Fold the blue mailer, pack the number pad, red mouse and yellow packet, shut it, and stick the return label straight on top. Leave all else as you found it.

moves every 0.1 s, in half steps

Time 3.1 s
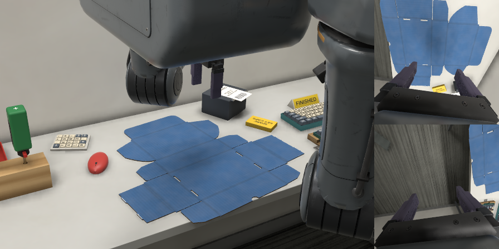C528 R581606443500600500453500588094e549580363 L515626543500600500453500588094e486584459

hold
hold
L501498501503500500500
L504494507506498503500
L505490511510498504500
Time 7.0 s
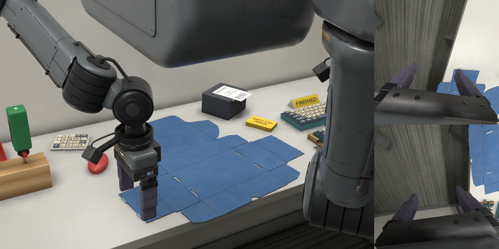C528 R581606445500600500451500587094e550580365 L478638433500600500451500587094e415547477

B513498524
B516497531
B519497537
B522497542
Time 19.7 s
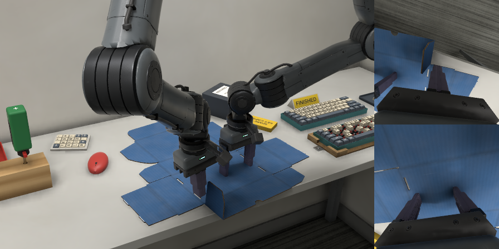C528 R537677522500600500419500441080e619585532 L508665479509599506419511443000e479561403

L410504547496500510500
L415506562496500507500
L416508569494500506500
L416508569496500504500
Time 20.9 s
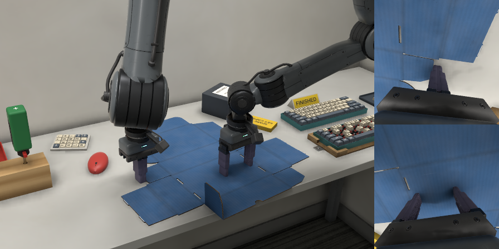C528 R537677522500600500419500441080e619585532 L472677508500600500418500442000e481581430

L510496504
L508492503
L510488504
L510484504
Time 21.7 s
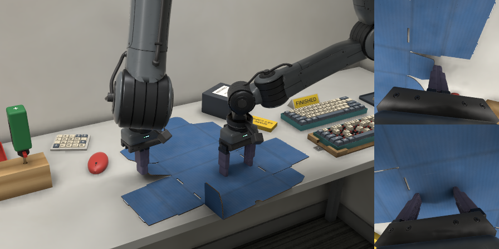C528 R537677522500600500419500441080e619584532 L474670509499600499418499442000e483581428

L526466516504500493500
L531468521509500489500
L538474525510500485500
L545482529512500483500
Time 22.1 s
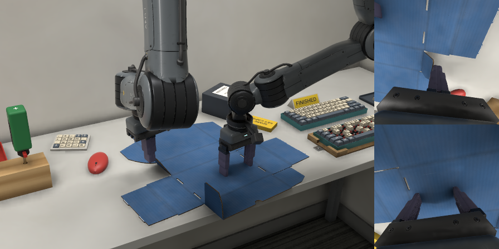C528 R537677522500600500419500441080e619584532 L480663514507600505418508443000e493581429

L550494532512500486500
L546502531509500489500
L545510529506500489500
L540518528506500492500
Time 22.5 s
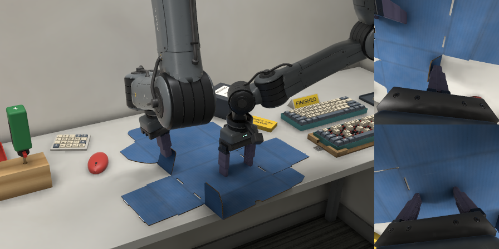C528 R537677522500600500419500441080e619585532 L490664521516598511420519444000e500582434

L536526523504500496500
L531530521
L525534518
L518536513
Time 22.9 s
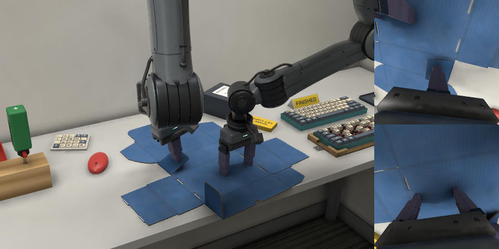C528 R537677522500600500419500441080e619585532 L497672526517598512420520444000e496584436

L510532507
L506526503
L503516500
hold
hold
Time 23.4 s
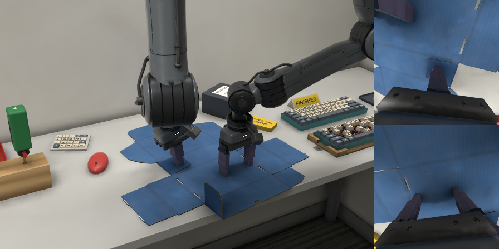C528 R537677522500600500419500441080e619584532 L498675526517598512420520444000e494585438

L488480490
L471454478
L447450462496500507500
R498512504500500500480 L430464456491500511500
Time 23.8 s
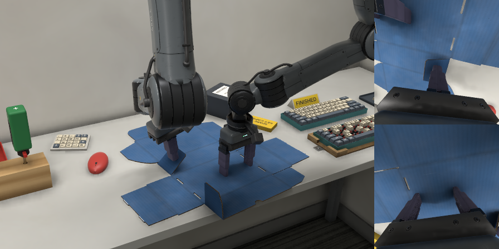C528 R537677522500600500419500441080e619585532 L492668522515598511419518444000e497583434

R484492526 L416480475490500512500
R463472554 L412494504490500512500
R447470575 L411504540494500511500
R443488582 L417510557494500508500
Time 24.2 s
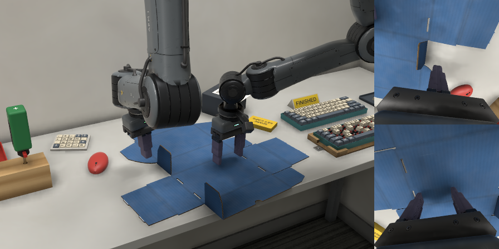C528 R530672532500600500419500442062e616586531 L473666522506600505418508443000e493585439

R443500582 L421512562494500508500
R443500585500502500500 L425514563496500507500
R443500585 L441530551497500506500
R444502581 L461544534497500506500
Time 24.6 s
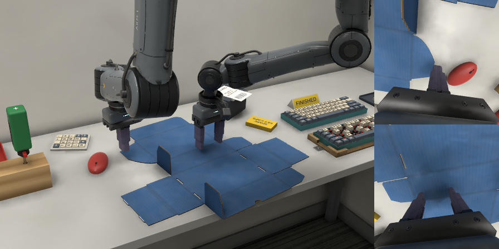C528 R518672551500600500418500442060e602589531 L458670535501600501418502443000e483588455

R453514567 L481544515
R465526550 L496536504
R482528528500502500500 L504520499
R497524508
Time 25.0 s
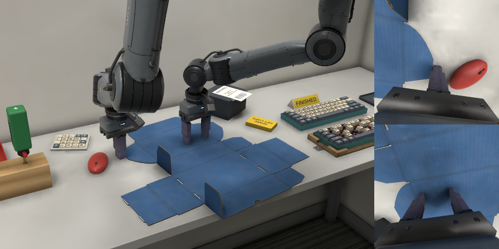C528 R510676562500600500418500442060e590589535 L455677537500600500418500443000e477588459

R500516500 L507500502
L508500506
R503516500 L508496506
L510492507
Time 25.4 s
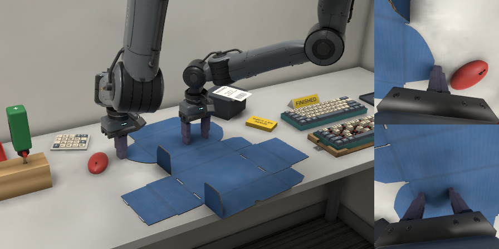C528 R510677562500600500418500443060e590589536 L456677538499600499418499443000e477588459

L510488507
L510486507
L511482509
L511478509
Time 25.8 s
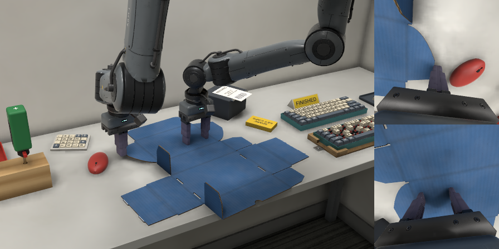C528 R510677562500600500418500443060e590589536 L456674538499600499418498442000e478588458

L515474510
L519470515502500496500
L525470518506500492500
L531470521509500489500
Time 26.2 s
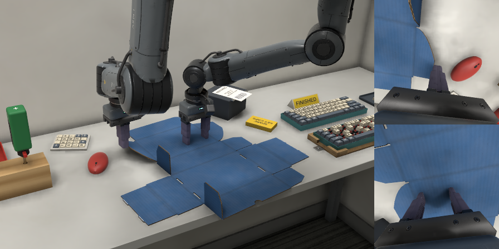C528 R510677562500600500418500443060e590589536 L458668539500600500418500442000e483589458

L538476525510500485500
L546484531512502483500e545504524
L553496535512500483500e533502523
L546504534510500488500e524500519
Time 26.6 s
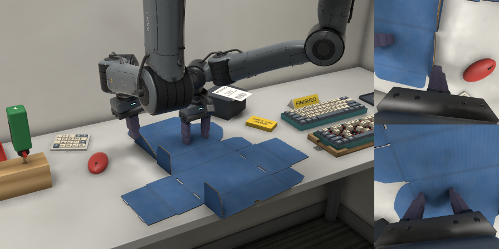C528 R510677562500600500418500443060e590589536 L467664545511599507419513443000e492589462

L543510531507500490500e515500516
L540516528506500492500e505500514
L535524525
L531530521
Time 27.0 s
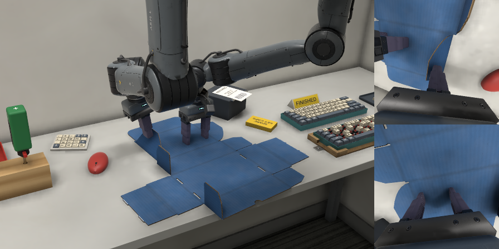C528 R510677562500600500418500443060e590589536 L475667552517598511420520444000e493589465

L522532515
L517532512
L510530507
L507526504
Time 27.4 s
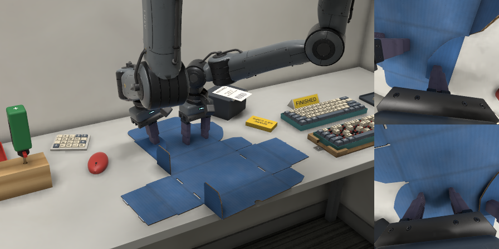C528 R510677562500600500418500443060e590589536 L479674554516598511420520444000e489589467

hold
L501510501
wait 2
L489478491
L474448481
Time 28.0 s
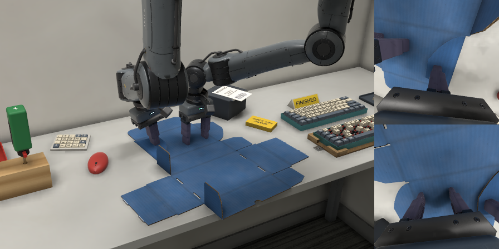C528 R510677562500600500418500443060e590589535 L479673554517598511420520444000e490589467

L461430474496500507500
L460432472491500511500
Re500498520 L472456482494500508500
Re502498531
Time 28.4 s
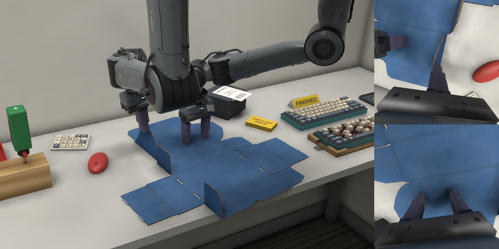C528 R510677562500600500418500443060e590589537 L472661549512599508419515444000e494589464

Re501498530
R500514503500500500460e499498528 L501498499499500501540
R495490521500508500460e497498517 L517490495496500507540
R489464546501520501460 L540482492493500513540
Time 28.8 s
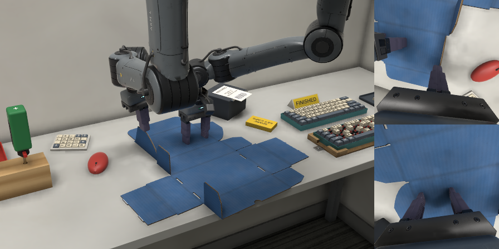C528 R509676564500600499417500445060e590589542 L473659548509599506418511443000e493589462

R479462553501536501500 L569490495491500514540
R472482546501550499460 L588512499490500512540
R469494543501558499463 L562540499493500507540
R466496546500558500500 L524562502497500503527
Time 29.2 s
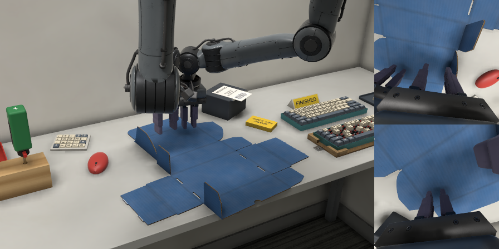C528 R504670574500600500404500471020e583588542 L488660548500600500418500443041e485589461

R465496544500558500500 L506572500500500500500
R457490541501562499500 L514574498
R452486540500566497500 L516560499
R465496544500564494500 L496536504
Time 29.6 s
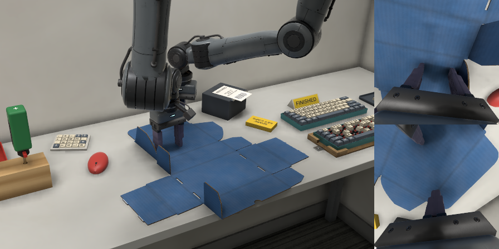C528 R496670585498600500402498521000e573587543 L489676547502600500418501442060e481589464

R466496546500562497500e446482530 L497518503
R471498545500560497500
R471498545500558497500
R466498543500558500500e450474534
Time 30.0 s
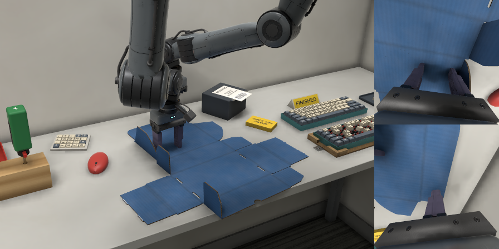C528 R489669594500600499422501562000e560582549 L489677548500600500418500442060e481589465

R474514539501548501500e455472540
R482534531501536499500e451466538
R490538512500520500500e457470527
R498532504
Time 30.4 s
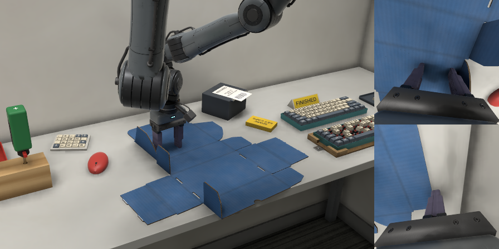C528 R484675600500600500442500582000e550574557 L489677548500600500418500442060e481589465

R507520493500502500500
R507506490
R510498490
R510496490
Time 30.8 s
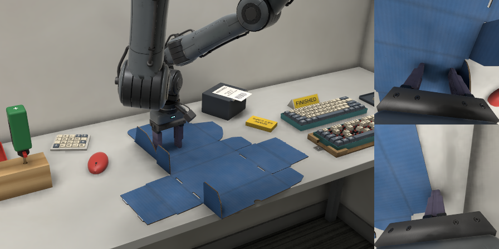C528 R485677600499600501443499582000e550575557 L489677548500600500418500442060e481589465

R510494488499498499500
R510490488
R512486486e523514492
R512484486e526514495
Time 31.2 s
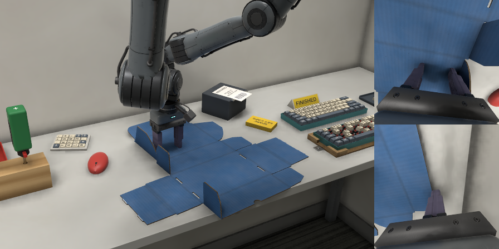C528 R485674599499600501443498582000e554577555 L489677548500600500418500443060e481589465

R513480482494500497500e523516489
R515474478493500496500
R518472472490498493500
R521474469488498490500
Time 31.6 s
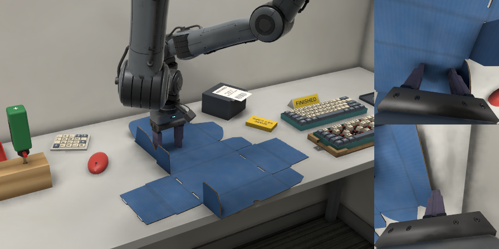C528 R487667597501600499443501582000e558580552 L489677548500600499418500443060e481589465

R525480462485498490500
R529484455485500490500
R535494450485500490500
R537506446485500490500
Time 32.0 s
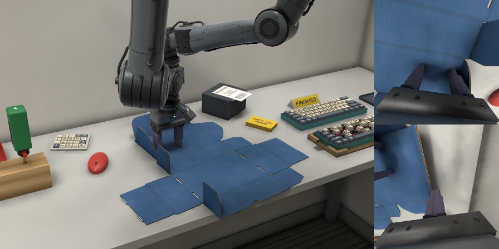C528 R491662591507599491444511582000e561582549 L489677548500600499418500443060e481589465

R537514446
R529510458494498497500
R522510474
hold
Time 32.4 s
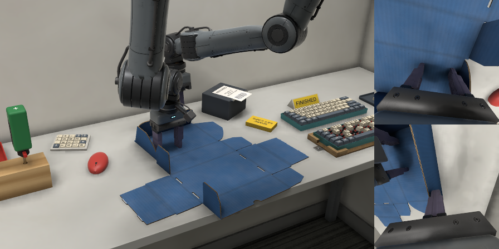C528 R497664582509599486444517581000e565585544 L489677548500600500418500443060e481589465

hold
R501496527500480500500
R499486557501460504500
R503482569501450504500
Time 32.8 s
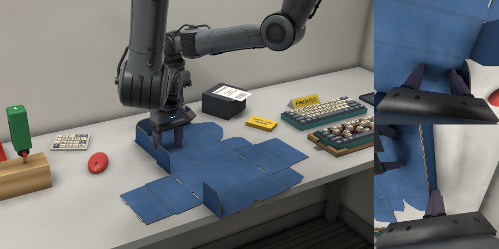C528 R496662588510599488432515572000e564584547 L489677548500600500418500443060e481589465

R513484560500446506500
R529490545501444507500
R543498531501444507500
R552502522501444507500
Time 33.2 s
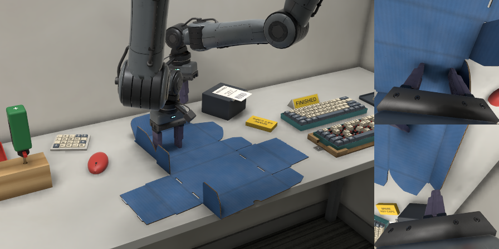C528 R502661598509599493408511538000e569584552 L489677548500600500418500443060e481589465

R552502520501444507500
R553506513501444507500
R554510504501442507500
R557516490500444506500e557510490
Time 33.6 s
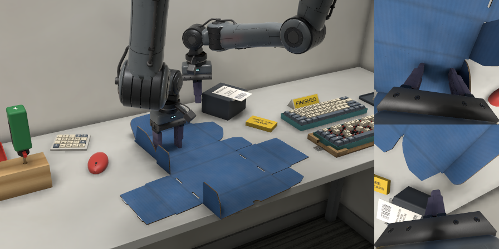C528 R514662601506600497400505495000e580587550 L489677548500600500418500443060e481589465

R560520479501444504500
R563524470501444507500
R562528463501446507500
R547542469500460506500
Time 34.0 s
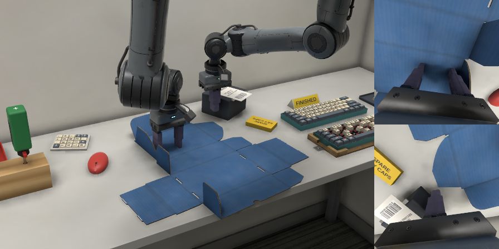C528 R527667594502600500411501454000e595588547 L489677548500600500418500443060e481589465

R527552479500474503500
R510546490500488500500
R500534497500496500500
R493516498
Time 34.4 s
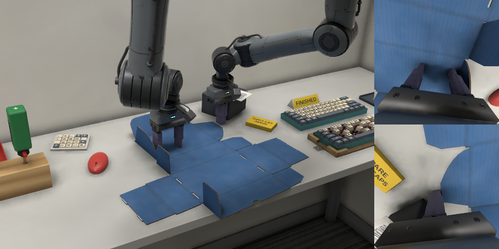C528 R531677591500600500418500443000e600587550 L489677548500600500418500443060e481589465

R492502497
R492498494
R494494497
R494488497
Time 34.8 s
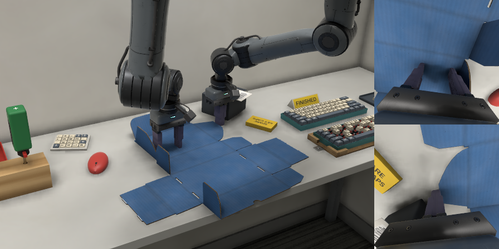C528 R530677590501600500418501443000e600587550 L489677548500600500418500443060e481589465

R493486496
R490482496
R490478496
R487474493
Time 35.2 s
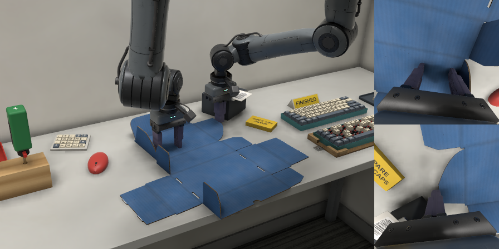C528 R530673590501600500418501443000e600588548 L489677548500600500418500443060e481589465

R482470490
R478468485496500507500
R472468482493500513500
R464474477490500515500
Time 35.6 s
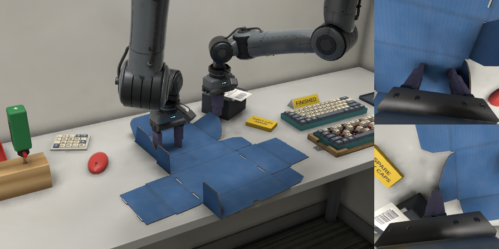C528 R527666588497600498418497443000e597589543 L489677548500600500418500443060e481589465

R455482471488500517500
R448494466490500515500
R453504468491500514500e480500494
R458512471493500510500
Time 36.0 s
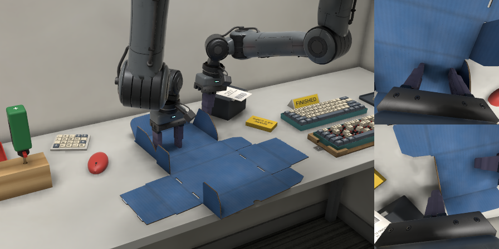C528 R517664581487599491419484444000e592589538 L489677548500600500418500443060e481589465

R461518474494500508500
R464524477
R471528481
R478532485
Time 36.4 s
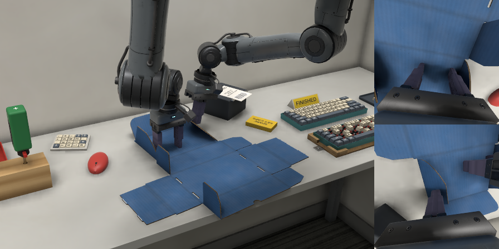C528 R509669576483598488419479445000e589589540 L489677548500600500418500443060e481589465

R483534488
R490530493
R493524496
R496514498
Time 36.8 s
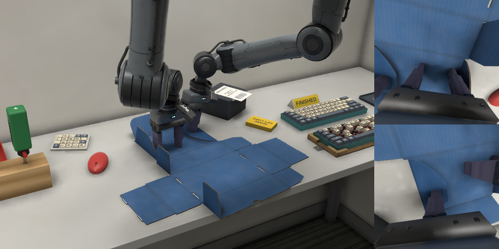C528 R507675574483598489419480445000e588589543 L489677548500600500418500443060e481589465

hold
hold
R511482509
R531456521501500499500
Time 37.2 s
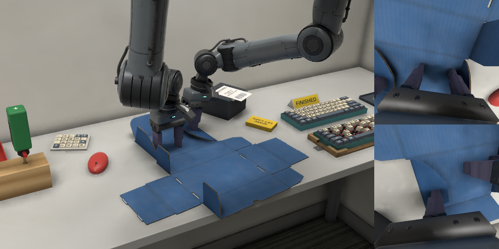C528 R508672575483598488419480445000e588589542 L489677548500600500418500443060e481589465

R557452540504500493500
R574466546507500487500 L502512496500500500520
R584482525509500486500 L516492474
R592496489510500488500 L537470446
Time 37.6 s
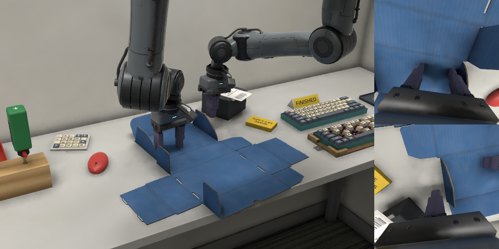C528 R525666582491599494418490444000e596589538 L491675544500600500418500443061e481589462

R594506460507500490500 L553472425
R590510450506500492500 L558490419
R585510450504500493500 L557498421e475486441
R582512450504500493500e589472495 L558500419
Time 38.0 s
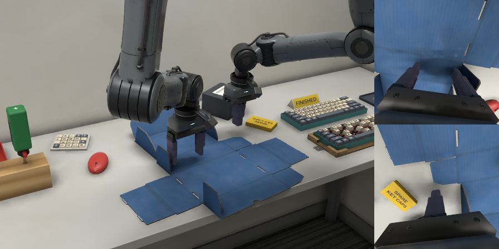C528 R545668571498600499418497443000e616586532 L504672527500600500418500443080e479587448

R566528459503500494500 L559502417
R544542474502500496500 L558504419
R520544486 L545514435
R502536496 L532526453
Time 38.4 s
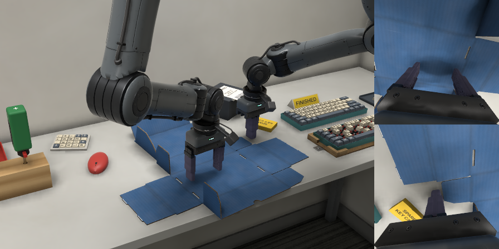C528 R553676565500600500417500444000e626582536 L515674510500600500418500443080e472584440

R497520500 L518530475
L506526492500502500500
R494502497 L501516499
R490500493
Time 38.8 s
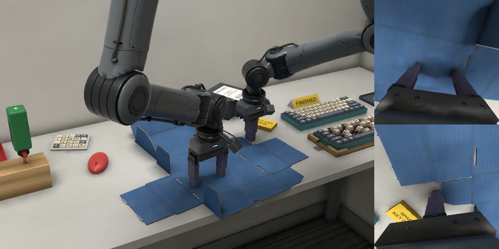C528 R552677565500600500417500444000e626582537 L517677508500600500418500443080e471583440

R490498493
R497492497
R496488496
R494484497
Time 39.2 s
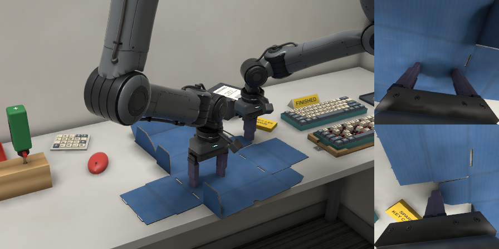C528 R551676565501600500417501444000e626582537 L517677508500600500418500443080e471583440

R493480496
R493478496
R490472493
R485468490
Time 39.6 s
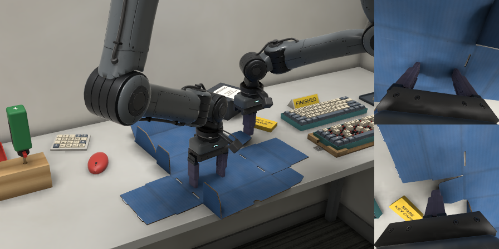C528 R550670564501600500417501444000e626582534 L517677508500600500418500443080e471583440

R478466485496498507500
R474466481493498513500
R467472477491500514500
R458482471490500515500
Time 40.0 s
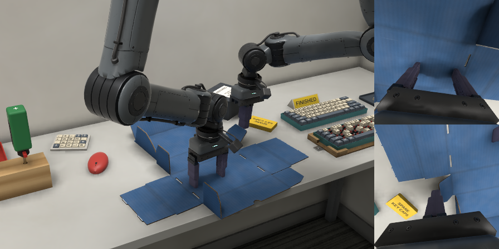C528 R544663560493600495418492443000e622583525 L517677508500600500418500443080e471583440

R450494465490500515500
R454502466493500513500e480506494
R457510469494500511500e487506507
R460518472494500508500e487506510
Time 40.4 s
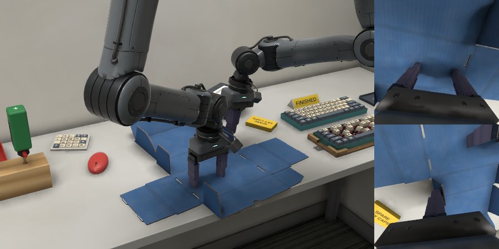C528 R534665553484598489419481444000e618585522 L517677508500600500418500443080e471584440

R464524474e487506515
R469530477e488506522
R478536483e488504522
R483536488e488504520
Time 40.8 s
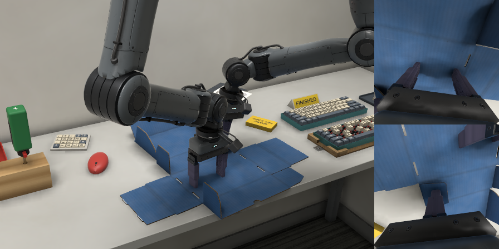C528 R528671548483598488419480444000e615586527 L517677508500600500418500443080e471584440

R490532493e491504517
R496526496
R501516499
hold
hold
